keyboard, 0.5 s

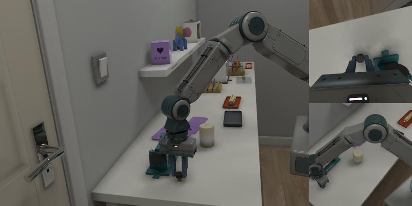R 37 515 878, -1 100 0, -92 -1 40, 26. Base. Camera 543, -3 30 96, 100 8 0

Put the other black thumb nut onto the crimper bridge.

> r9 q6 x25
